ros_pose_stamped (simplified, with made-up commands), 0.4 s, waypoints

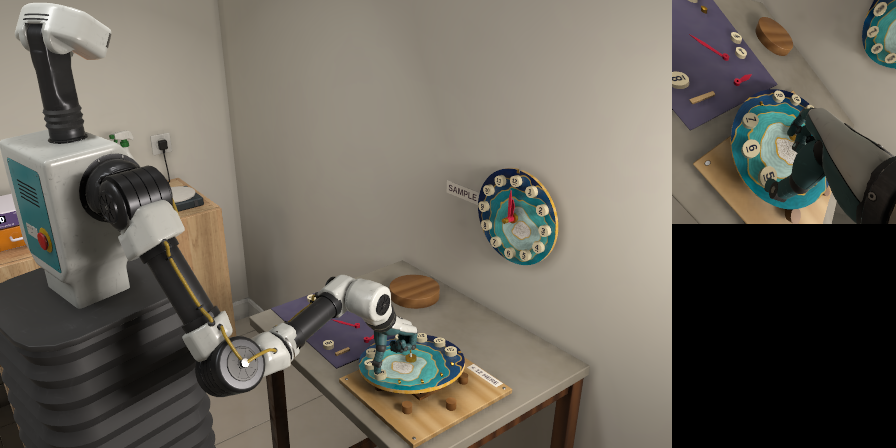R 435 -400 867, -6 -3 -100, 99 11 -7, 49, tips 14 -3 120, 16 78 108, 6 43 74, -10 40 66, -22 39 60. Base. Camera -479 -1153 1729, 65 64 -41, 69 -72 -4
pose: {position: {x: 0.4348, y: -0.3998, z: 0.8672}, orientation: {x: -0.667, y: -0.744, z: 0.032, w: 0.013}}
gripper: {position: 0.0489}
thumb: {thumb_x: 0.0141, thumb_y: -0.0030, thumb_z: 0.1204}
index: {index_x: 0.0158, index_y: 0.0785, index_z: 0.1076}
middle: {middle_x: 0.0057, middle_y: 0.0432, middle_z: 0.0745}
ring: {ring_x: -0.0102, ring_y: 0.0399, ring_z: 0.0658}
little: {little_x: -0.0216, little_y: 0.0389, little_z: 0.0597}
base: {forward: 0.0000, left: 0.0000, turn_left: 0.000}

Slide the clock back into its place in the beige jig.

pose: {position: {x: 0.4312, y: -0.4006, z: 0.8884}, orientation: {x: -0.693, y: -0.721, z: 0.020, w: -0.013}}
gripper: {position: 0.0482}
thumb: {thumb_x: 0.0145, thumb_y: -0.0022, thumb_z: 0.1199}
index: {index_x: 0.0156, index_y: 0.0786, index_z: 0.1076}
ring: {ring_x: -0.0102, ring_y: 0.0398, ring_z: 0.0658}
little: {little_x: -0.0212, little_y: 0.0390, little_z: 0.0595}
base: {forward: -0.0001, left: 0.0000, turn_left: 0.000}
